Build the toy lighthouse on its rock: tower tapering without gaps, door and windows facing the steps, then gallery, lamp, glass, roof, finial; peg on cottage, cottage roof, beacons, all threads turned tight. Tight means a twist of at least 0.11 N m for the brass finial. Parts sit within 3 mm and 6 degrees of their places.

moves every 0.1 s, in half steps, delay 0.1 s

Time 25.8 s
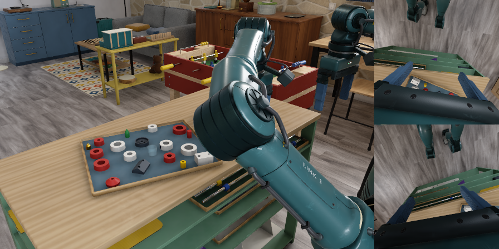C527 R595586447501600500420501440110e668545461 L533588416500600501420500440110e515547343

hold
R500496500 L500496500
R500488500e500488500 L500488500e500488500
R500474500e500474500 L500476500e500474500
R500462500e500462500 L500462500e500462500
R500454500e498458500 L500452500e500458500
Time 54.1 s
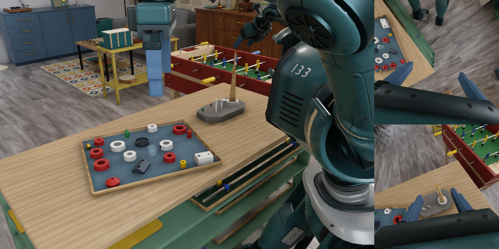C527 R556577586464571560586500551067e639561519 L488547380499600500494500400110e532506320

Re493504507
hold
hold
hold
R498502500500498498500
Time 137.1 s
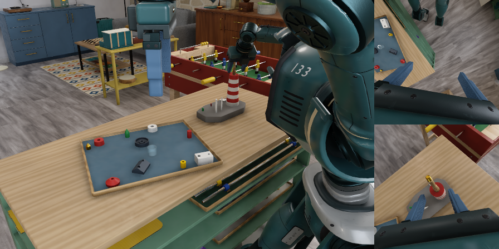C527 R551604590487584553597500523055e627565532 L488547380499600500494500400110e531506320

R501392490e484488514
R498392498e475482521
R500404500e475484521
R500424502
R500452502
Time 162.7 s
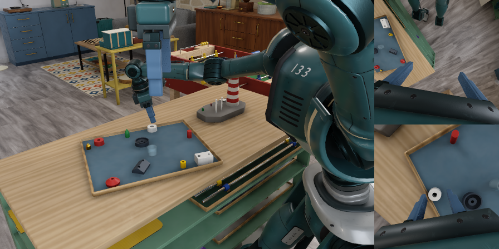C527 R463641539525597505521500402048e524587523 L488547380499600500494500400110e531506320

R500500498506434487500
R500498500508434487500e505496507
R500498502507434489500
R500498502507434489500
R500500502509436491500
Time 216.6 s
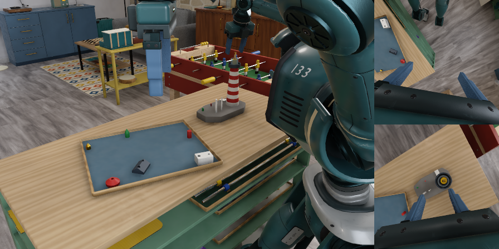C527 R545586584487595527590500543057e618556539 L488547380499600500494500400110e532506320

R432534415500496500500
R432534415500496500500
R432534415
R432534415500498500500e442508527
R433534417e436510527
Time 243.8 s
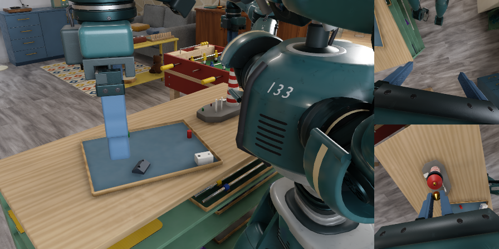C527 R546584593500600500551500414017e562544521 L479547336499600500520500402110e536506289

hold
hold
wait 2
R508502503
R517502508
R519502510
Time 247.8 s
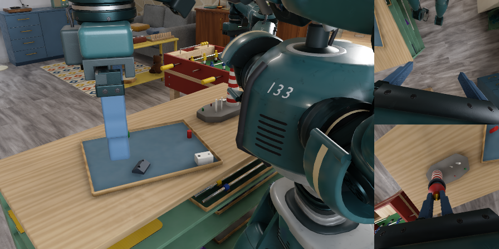C527 R550590596500600501411501455017e562548522 L479547336499600500520500402110e536506289

hold
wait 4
R498502500498506500500
R498502500500542500500
R498502500500580500500
R498502500500602500500
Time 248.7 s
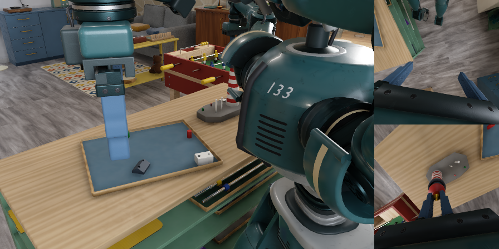C527 R550590596500600500406500466017e561548522 L479547336499600500520500402110e536506289

R498502500500606498500
R498502500500606498500
R498502500502604498500
R498502500502604498500
R498502500502604500500e504494500
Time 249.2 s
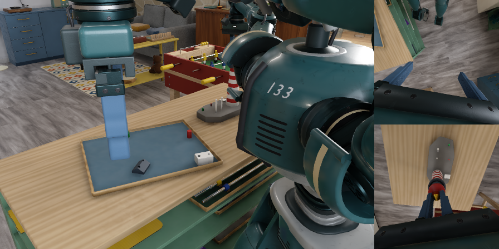C527 R550590595500600500417500555017e561548522 L479547336499600500520500402110e536506289

R498502500500606500500
R498502500500606500500
R498502500500606498500
R498502500502604498500
R498502500502604498500
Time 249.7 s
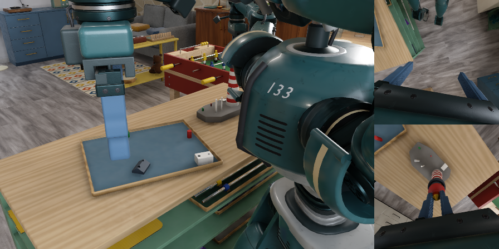C527 R550590595500600500496500600017e561548522 L479547336499600500520500402110e536506289

R498502500502606500500
R498502500502606500500
R498502500502598500500
R498502500500562500500
R498502500500524500500
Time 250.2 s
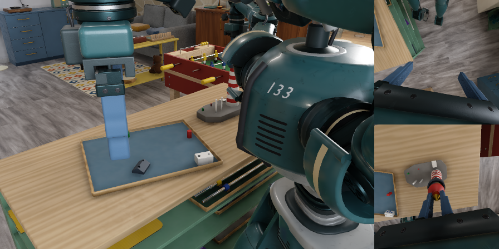C527 R550590595500600500578500563017e562548522 L479547336499600500520500402110e536506289

hold
R498502500500500500500
hold
R498502500500498500510
R498502500500498500509
hold
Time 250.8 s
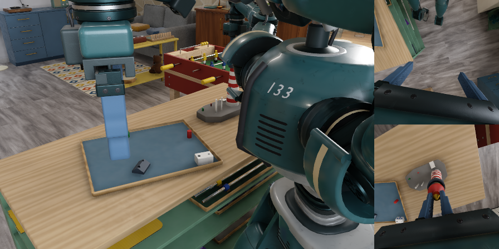C527 R550590595500600500584500554020e562549522 L479547336499600500520500402110e536506289

hold
R502500500500492500500e500492498
R502500500500456500500
R502500500500416500500
R500500500498394502500
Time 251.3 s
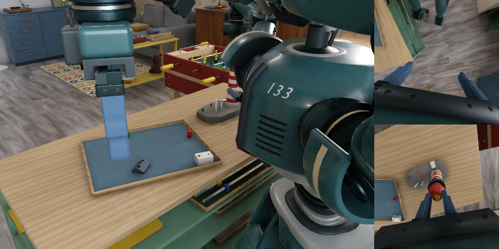C527 R550590595500600500577500564026e562548522 L479547336499600500520500402110e536506289

R500500500498390502500
R498500500498388500500
R500500500500388500500
R500500500500388500500
R502500500498390502500
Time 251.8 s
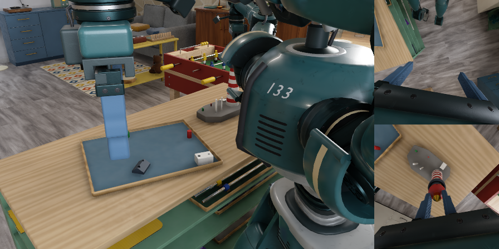C527 R549590595500600500489500599026e562548522 L479547336499600500520500402110e536506289

R500500500498390502500e496494503
R500500500498390502500
R500500500500388500500
R500500500500388500500
R500500500498388500500
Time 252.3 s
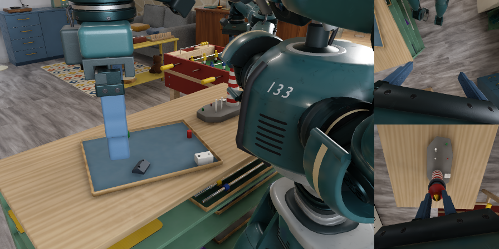C527 R550590595500600500411500546026e562548522 L479547336499600500520500402110e536505289

R500500500498390500500
R498500500498390502500
R500500500498388502500
R500500500498388500500
R500500500500388500500e502494500
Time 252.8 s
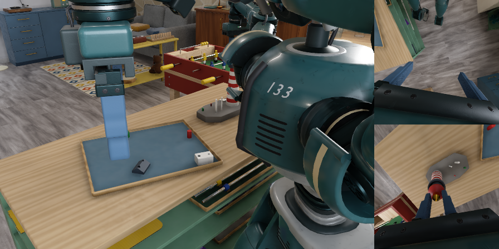C527 R550590595500600500414500450026e562549522 L479547336499600500520500402110e536506289

R500500500500390502500
R502500500498390502500
R500500500498390502500
R498502502500388500500
R500500500500388500500
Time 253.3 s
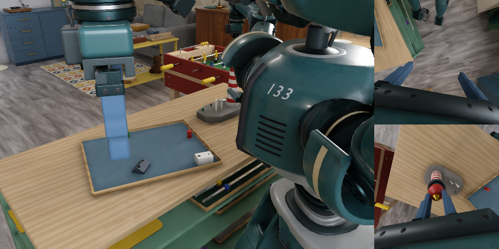C527 R550590595500600500495500400026e561548522 L479547336499600500520500402110e536506289

R500500500500388500500
R500500500498390502500
R500500500498390502500e498494500
R500500500498390500500
R502500500500396500500
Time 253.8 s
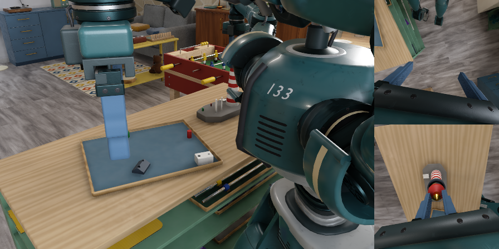C527 R549590595500600500581500442026e561548522 L479547336499600500520500402110e536506289

R500500500500432502500
hold
R500500500500496500500
R500500500500500500474
hold
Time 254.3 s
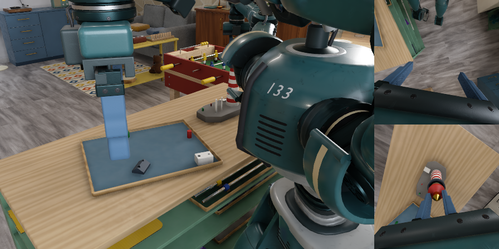C527 R550590595500600500599500488026e562548522 L479547336499600500520500402110e536506289

hold
hold
hold
hold
R498500500500544498500
R498500500500590498500
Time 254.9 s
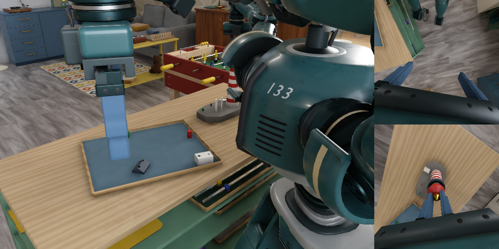C527 R550590595500600500599500488017e562548522 L479547336499600500520500402110e536506289

R500500500502610498500
R500500500502610498500
R500500500502610498500e502496500
R500500500500612500500
R500500500500612500500
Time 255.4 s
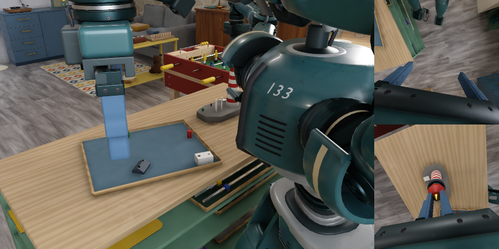C527 R550590595500600500552500415017e562549522 L479547336499600500520500402110e536506289

R500500500502612498500
R500500500502610498500
R500500500502610500500e500494502
R500500500500612500500
R500500500500612498500
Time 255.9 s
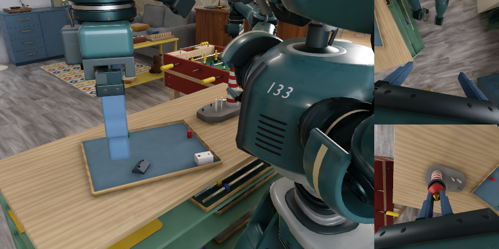C527 R550590595500600500457500410017e562548522 L479547336499600500520500402110e536506289

R500500500502610498500
R500500500502612498500
R498500500502612500500
R498500498502610498500
R498500498502610498500
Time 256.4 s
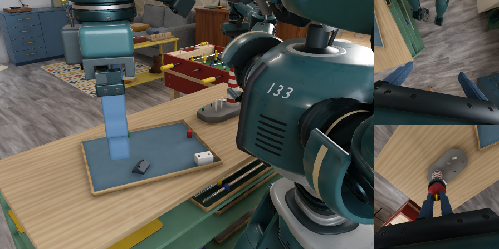C527 R550591596500600500401500488017e561548522 L479547336499600500520500402110e536506289

R498500498500612500500e498494502
R498500500500612500500
R498500500500610500500
R498500500502610498500
R498500500502612498500
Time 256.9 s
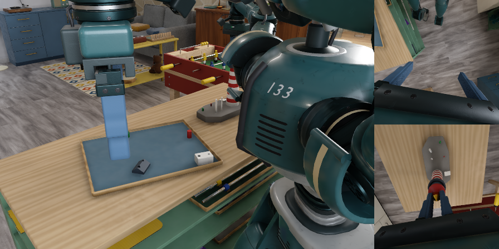C527 R550591595500600500436500577017e561548522 L479547336499600500520500402110e536506289

R498500500502612500500
R498500500502610500500
R498500500502610500500e502492500
R498500500502612500500
R498500500500612498500
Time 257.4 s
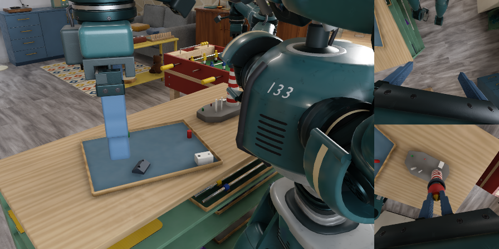C527 R550591595500600500529500596017e562548522 L479547336499600500520500402110e536506289

R498500500500604498500
R498500500502566500500
R498500500502526500500
hold
hold
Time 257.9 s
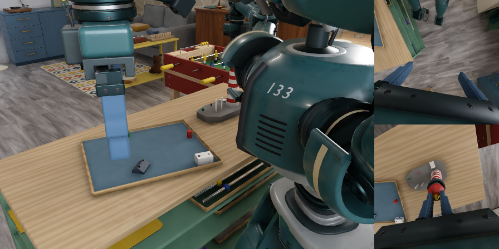C527 R550591595500600500584500554017e562548522 L479547336499600500520500402110e536506289

R498500500500498500510
hold
hold
hold
R502500500500494500500
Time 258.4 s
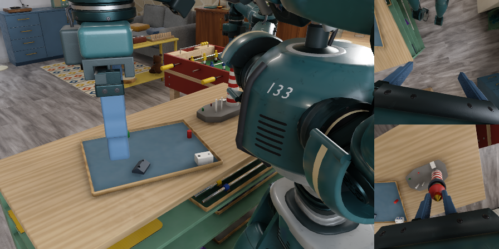C527 R549591595500600500584500555027e562548522 L479547336499600500520500402110e536506289

R502500500500456500500
R502500500498416500500
R500498500498394500500
R498500500498390500500
R500500500500388502500
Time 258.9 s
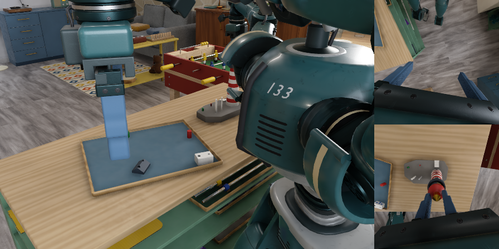C527 R550591595500600500548500588027e561548522 L479547336499600500520500402110e536506289

R500500500498388502500
R500500500498388502500
R498500500498388500500
R500500500500388502500e504494498
R500500500500390502500
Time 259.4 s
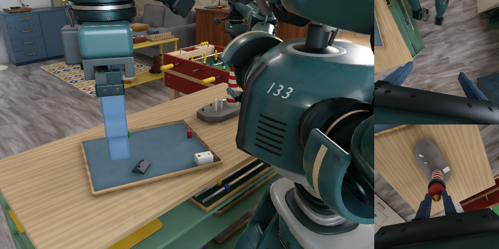C527 R550591595500600500452500587027e561549522 L479547336499600500520500402110e536506289

R502500500500390500500
R500500500498388500500
R500500500498388500500
R500500500498388502500
R500500500498390502500
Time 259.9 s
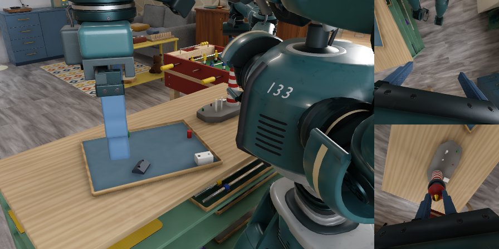C527 R550591595500600500400500507027e562548522 L479547336499600500520500402110e536506289

R500500500498390500500
R500500500500388500500
R500500500500388502500e504492498
R500500500498390502500
R502500500498390500500
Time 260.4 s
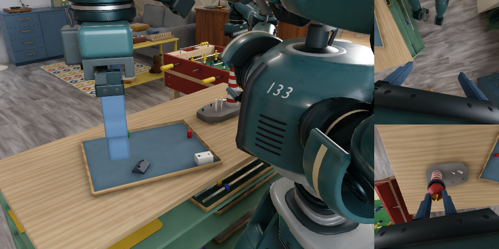C527 R549591595500600500441500420027e562548522 L479547336499600500520500402110e536506289

R500500500500388500500
R500500500500388502500
R500500500498390502500
R500500500498390500500
R498500502500388500500
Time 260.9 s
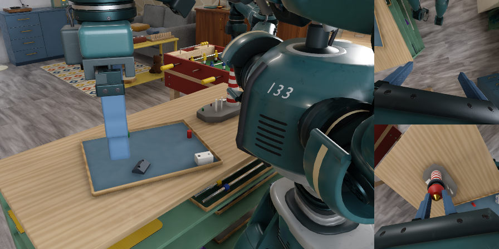C527 R550591595500600500535500406027e562548522 L479547336499600500520500402110e536506289

R500500500500388502500
R500500500498388502500
R500500500498396500500
R500500500500434500500
R500500500500474500500
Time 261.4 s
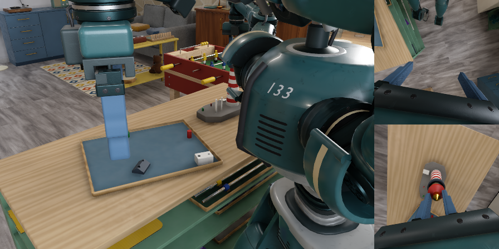C527 R550591595500600500597500477027e561549522 L479547336499600500520500402110e536506289

hold
R500500500500500500473
hold
R500500500
hold
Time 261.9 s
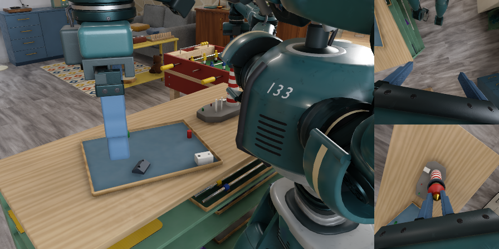C527 R550591595500600500599500489017e562549522 L479547336499600500520500402110e536506289

hold
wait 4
R498500500500544500500e500492498
R498500500502588500500
R500500500502610498500
R500500500502610498500
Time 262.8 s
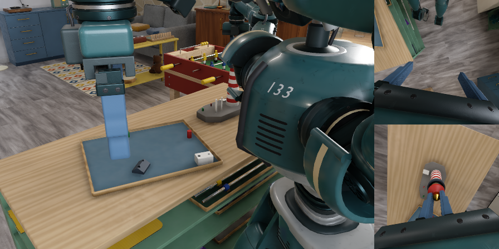C527 R550591595500600500591500460016e562548522 L479547336499600500520500402110e536505289

R500500500500612498500
R500500500500612498500
R500500500500612498500
R500500500502612498500
R500500500502610498500e502496498
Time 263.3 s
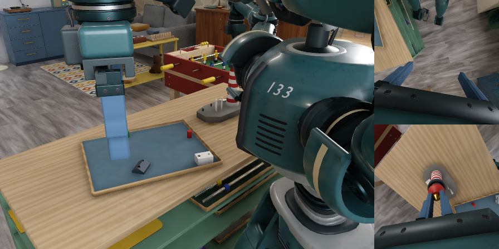C527 R550591595500600500516500401016e562549522 L479547336499600500520500402110e536506289

R500500500502610500500
R500500500502612500500
R500500500500612498500
R500500500500612498500
R500500500502612498500
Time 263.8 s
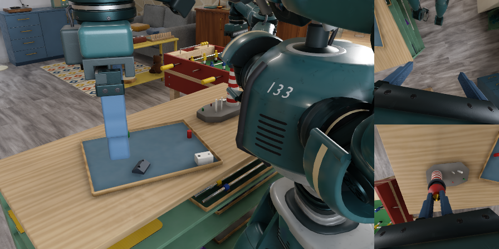C527 R550591595500600500426500433016e561549522 L479547336499600500520500402110e536506289

R498500500502610498500e502496498
R498500500502610498500
R498500500502612498500
R498500500502612498500
R498500498502610498500
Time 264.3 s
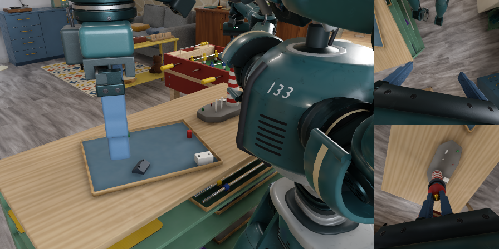C527 R550591595500600500404500527016e561548522 L479547336499600500520500402110e536506289

R498500500500610498500
R498500500500610500500e496494500
R498500500502612498500
R498500500502612498500
R498500500502610500500
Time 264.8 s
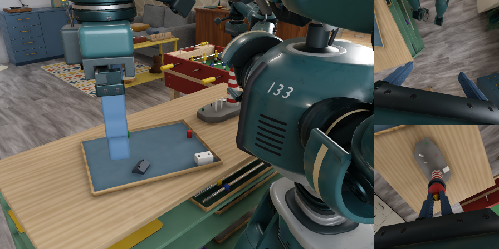C527 R550591595500600500470500595016e562548522 L479547336499600500520500402110e536506289

R498500500502610500500
R498500500502610500500
R498500500502612498500
R498500500502604498500
R498500500500568500500
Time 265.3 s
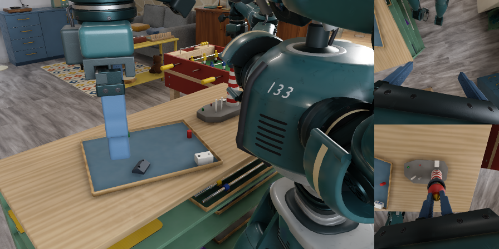C527 R550591595500600500564500577016e562549522 L479547336499600500520500402110e536506289

R498500500500526500500
hold
hold
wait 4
R498500500500500500510
hold
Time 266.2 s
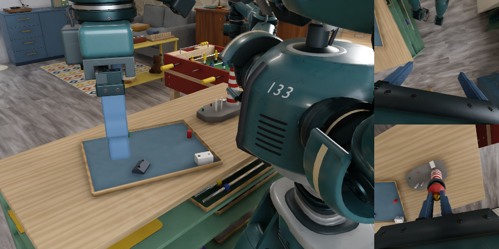C527 R550591595500600500584500555016e562549522 L479547336499600500520500402110e536506289

hold
hold
R502500500500482500500
R502500500500442500500e502492498
R500500500500408502500
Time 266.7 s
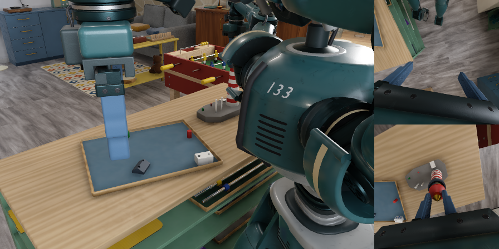C527 R550591595500600500581500558026e562549522 L479547336499600500520500402110e536506289

R500498500500392502500
R500500500498388502500
R502500500498388500500
R500500500498390500500
R500500500500390502500
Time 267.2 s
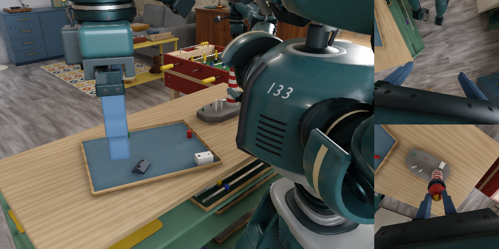C527 R550591595500600500503500600026e562548522 L479547336499600500520500402110e536506289

R500500500500390502500
R500500500498388500500
R500500500498388500500
R500500500498390502500e498494500
R500500500498390502500
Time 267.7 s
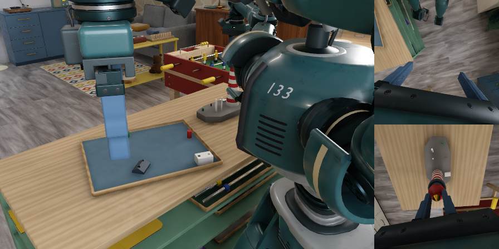C527 R550591595500600500418500557026e562549522 L479547336499600500520500402110e536506289

R500500500500390500500
R498500500500388502500
R500500500498388502500
R500500500498390500500
R500500500500390500500
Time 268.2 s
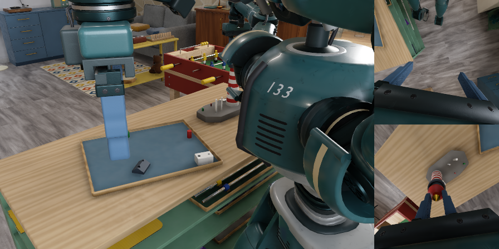C527 R550591595500600500408500462026e562549522 L479547336499600500520500402110e536505289

R500500500500390500500
R502500500498388500500
R500500502498388500500e494490499
R500500502498388502500
R500500500498390502500
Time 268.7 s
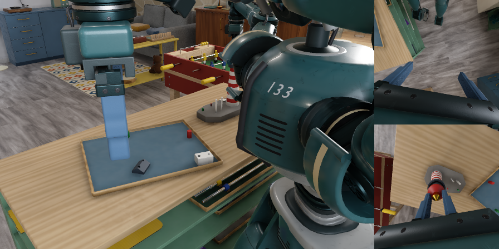C527 R550591595500600500482500402026e562548522 L479547336499600500520500402110e536506289

R500500498498390502500
R500500500500390500500
R500500500500388502500
R500500500500388502500
R500500500498390500500
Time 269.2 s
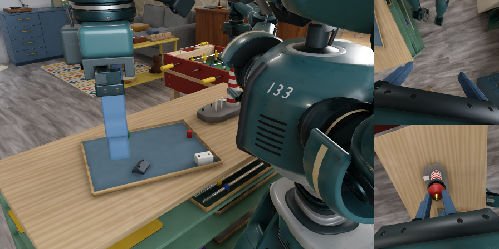C527 R550591595500600500573500431026e562548522 L479547336499600500520500402110e536506289

R500500500500406500500
R500500500500446500500
hold
hold
R500500500500500500474
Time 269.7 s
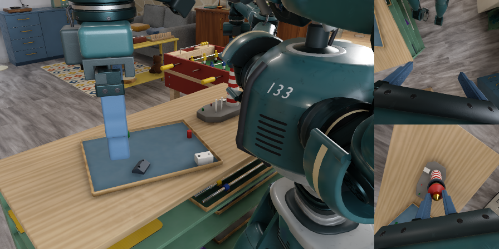C527 R550591595500600500599500488026e562549522 L479547336499600500520500402110e536506289

hold
hold
hold
R498500500500518500500
R498500500500560500500
